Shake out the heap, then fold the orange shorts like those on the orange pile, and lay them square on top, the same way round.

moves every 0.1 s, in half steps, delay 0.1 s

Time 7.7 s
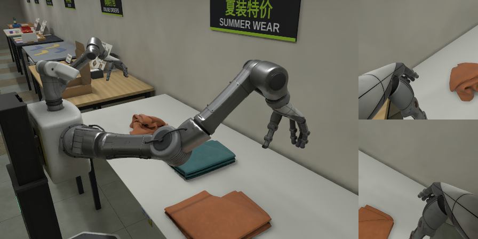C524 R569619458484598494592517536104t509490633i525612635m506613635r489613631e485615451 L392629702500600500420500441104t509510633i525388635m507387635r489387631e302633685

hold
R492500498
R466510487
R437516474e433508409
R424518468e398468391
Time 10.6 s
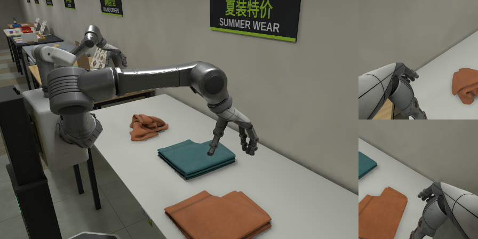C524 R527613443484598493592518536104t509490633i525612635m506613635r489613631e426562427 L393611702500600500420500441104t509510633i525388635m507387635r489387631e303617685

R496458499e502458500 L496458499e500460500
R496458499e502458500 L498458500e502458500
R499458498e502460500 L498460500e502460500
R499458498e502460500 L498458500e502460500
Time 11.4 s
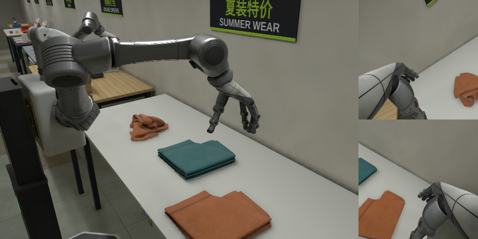C524 R527596443484598493592518536104t509490633i525612635m506613635r489613631e426544427 L392594702500600500420500441104t509510633i525388635m507387635r489387631e303600685

R496454499e502456500 L498454500e502456500
R498456500e502458500 L496458499e500458500
R498456500e502458500 L496458499e500460500
R498460500e502458500 L498460500e502460500
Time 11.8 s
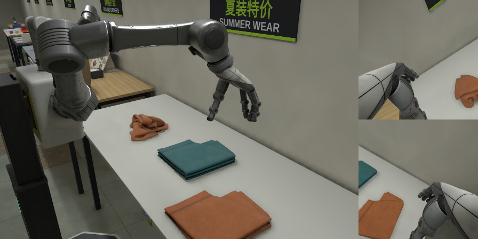C524 R527587443484598493592518536104t509490633i525612635m506613635r489613631e426535427 L392585702500600500420500441104t509510633i525388635m507387635r489387631e303591685

R496468499e502458500 L498468500e500466500
R496480499e502472500 L498480500e498478500
Re502488500
R498498500
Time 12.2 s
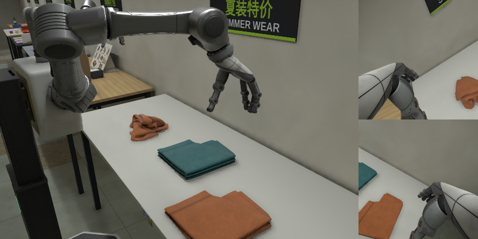C524 R527581443484598493592518536104t509490633i525612635m506613635r489613631e426526427 L393579702500600500420500441104t509510633i525388635m507387635r489387631e303583685

hold
hold
hold
B500501500
B499506500
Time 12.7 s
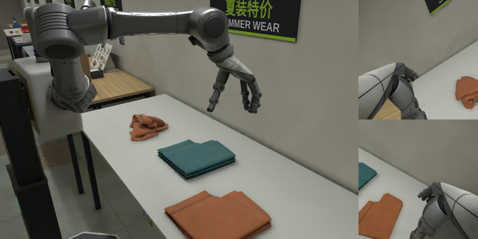C524 R527582443484598493592518536104t509490633i525612635m506613635r489613631e426527427 L393579702500600500420500441104t509510633i525388635m507387635r489387631e302583685

B498516500
B497528500
B495538500
B494547500
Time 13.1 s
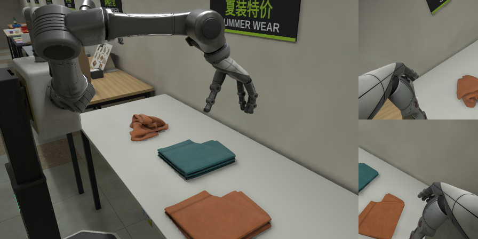C524 R524582446483598494592518536104t509490633i525612635m506613635r489613631e422526432 L389578706499600500420500441104t509510633i525388635m507387635r489387631e298583690

B493555500
B493562500
B492565499
B492567499
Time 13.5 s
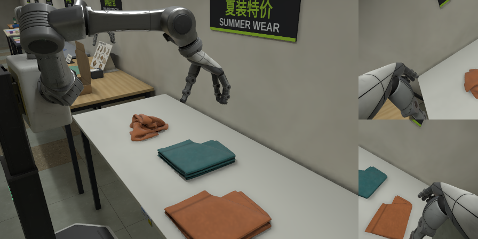C524 R505582467484598493592518536104t509490633i525612635m506613635r489613631e401527453 L370579726500600500420500441104t509510633i525388635m507387635r489387631e278583711

B492567500
B492566500
B493562500
B494556500
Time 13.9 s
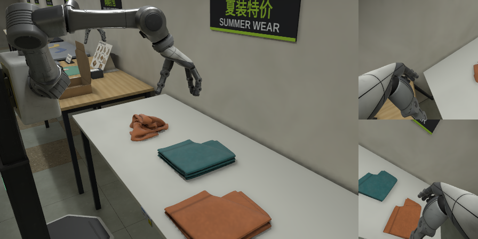C524 R485581487484598493592518536104t509490633i525612635m506613635r489613631e382527474 L351579747500600500419500441104t509510633i525388635m507387635r489387631e259583732

B494549500
B495540500
R502502492502500500500 B496530500
B498519500
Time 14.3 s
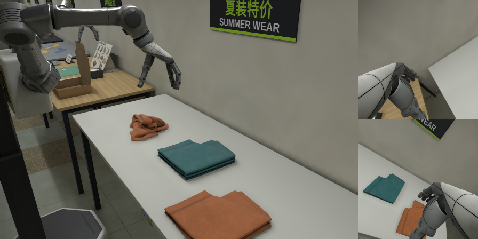C524 R471581502484598493592518536104t509490633i525612635m506613635r489613631e370527486 L337579762500600499419500441104t509510633i525388635m507387635r489387631e247583745

hold
hold
hold
R499500496
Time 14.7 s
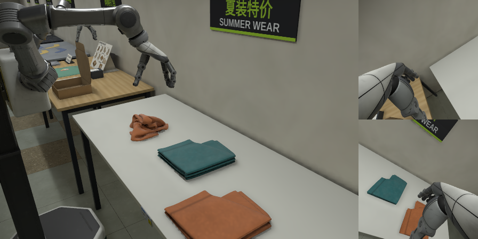C524 R470582504484598494592518536104t509490633i525612635m506613635r489613631e369527488 L336579763500600500419500441104t509510633i525388635m507387635r489387631e246583746

hold
hold
hold
hold
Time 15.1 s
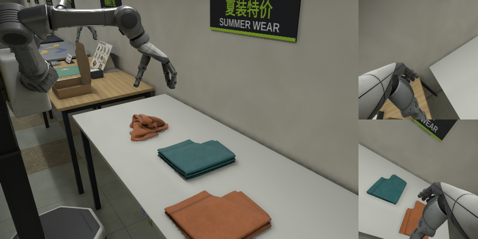C524 R470581504484598494592517536104t509490633i525612635m506613635r489613631e369527488 L335579764500600500419500441104t509510633i525388635m507387635r489387631e245583746

hold
hold
hold
Re502510492
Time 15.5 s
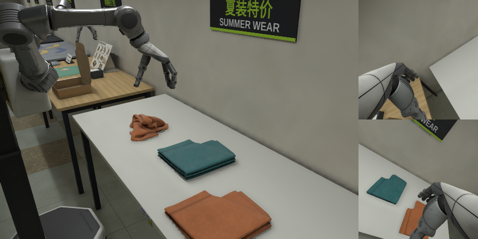C524 R470581504483598494592518536104t509490633i525612635m506613635r489613631e369527488 L336579763500600500419500441104t509510633i525388635m507387635r489387631e246583746

Re505526481
Re507538473
Re509542471
Re509542473
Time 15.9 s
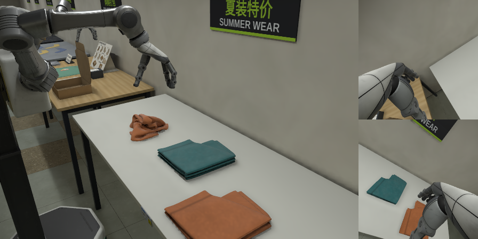C524 R470581504484598494592517536104t509490633i525612635m506613635r489613631e369533483 L335579763500600500419500441104t509510633i525388635m507387635r489387631e246583746

Re510542476
Re512542478
Re513542481
Re514538485
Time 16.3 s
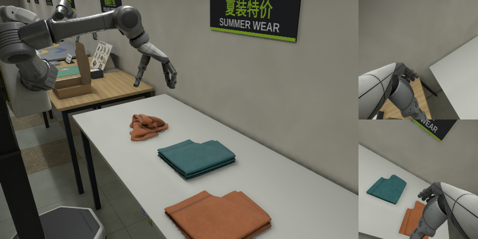C524 R470581504484598494592517536104t509490633i525612635m506613635r489613631e370540479 L336579763500600500419500441104t509510633i525388635m507387635r489387631e246583746

Re514536487
Re516536487
Re515536489
R501502513t500502501i500498501m500498500r500498500e516530494 L499502498t500498501i500502501m500502500r500502500
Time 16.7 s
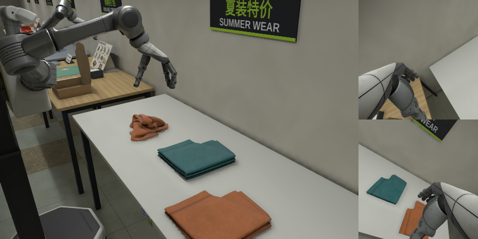C524 R470581504484598494592517536104t509490633i525612635m506613635r489613631e373548476 L336579763500600500419500441104t509510633i525388635m507387635r489387631e246583746

R511510552500498498500t501506501i500494501m500494500r500494500e530518504 L504514491t501494501i500506501m500506500r500506500
R522518590t501508500i500491500m500491500r500491500 L512524485t501491500i500509500m500509500r500509500
R525522605500498498500t502509500i500493499m500490500r500490500 L517528484t502490500i500508499m500510500r500510500
R521524604501498496500t502510500i500495498m500490500r500490500 L515528483t502491500m500510500r500510500
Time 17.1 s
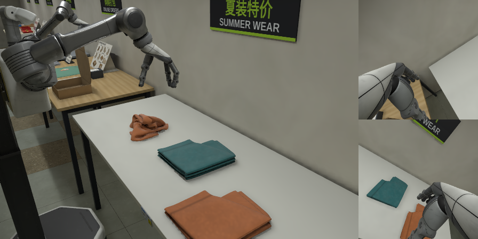C524 R473584514485599494592517536094t510496634i525605637m506607635r489607631e379552476 L337582761500600500420500441093t510503634i525395637m506393635r489393631e246585746

R518526600503498497500t502510500i500495499m500489500r500490500 L513526481t502491500i500505499m500511500r500510500
R514526599503498497500t502510500i500493500m500489500r500489500 L511524480t501495500i500505500m500505500r500505500
R510526598503496497500t501504500i500494500m500495500r500495500 L514526479t501496500i500506500m500505500r500505500
R509528595503496497500t501504500i500494500m500496500r500496500 L515528481t501497500i500506500
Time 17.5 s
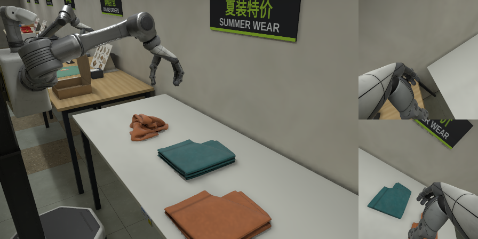C524 R478589536486599494591515538070t512509634i525596635m506593635r489593631e388552481 L341587758500600500419500441072t512492634i525403635m506406635r489405631e247588747

R507530593503498497500i500495500r500498500 L515528481t500494500i500503500
R504530590501498496500t500505500i500497500 L513528483t500501500
R500530589501498494500t500499500i500499500 L513528481t500501500i500501500
R497532586503498495500t500499500i500499500 L513526481t500501500
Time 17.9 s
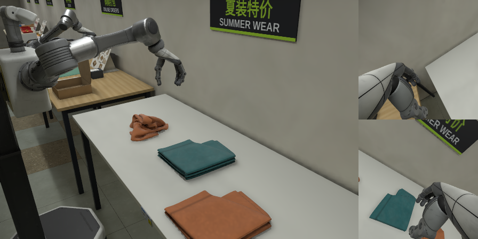C524 R480596556488599495591513540060t512513634i524590635m506589635r489590631e398553486 L344594754500600500419500441064t512488634i525408635m506408635r489408631e249591747

R493534583503498497500t500499500 L513526481
R490534580503498497500t500501500 L515526481
R486534579 L515526481
R481536576503498497500 L515526481
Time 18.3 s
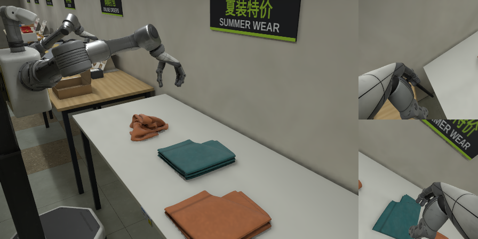C524 R479603574491600496591510541060t512512634i524589635m506589635r489589631e408555493 L348600750500600500420500441065t512490634i525409635m506408635r489408631e251594748

R477536573501496496500e539510535 L513526481
R472536569501496496500 L513526481
R468536568503498497500 L513526481
R465540563503498497500 L515526481
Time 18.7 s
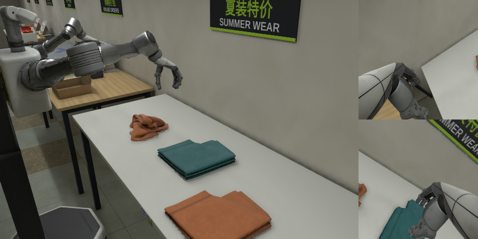C524 R475611590494600496590507543060t512513634i524589635m506589635r489589631e416557499 L352606746500600500419500441065t512490634i525409635m506408635r489408631e254598748

R460538560 L515526481
R457538557502502499500 L515526481
R455542557502506499500 L513526481
R453542556500508498500 L513528481
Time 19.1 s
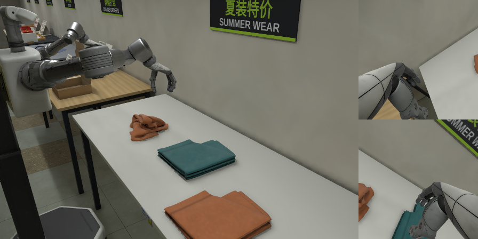C524 R467620604495600498590505543060t512513634i524589635m506589635r489589631e423562506 L355611743500600500419500441065t512490634i525409635m506408635r489408631e258602748

R451544556500508498500e540526554 L515528481
R451546554500508498500e539528557 L515526481
R449546553500508498500e539534559 L515526481
R447550553500508498500e538540563 L513526481
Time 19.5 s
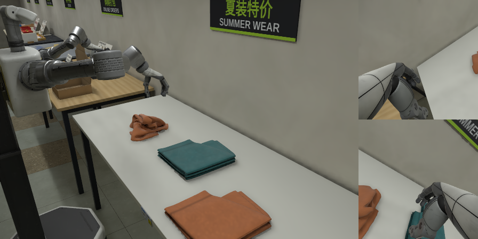C524 R457629616497600498593504538060t512513634i524589635m506589635r489589631e431567517 L359618739500600500419500441065t512490634i525409635m506408635r489408631e261606748

R445550552500508498500 L513526481
R442550549500508498500 L515526481
R439552546500508500500 L515526481
R437554546500508500500 L516526479
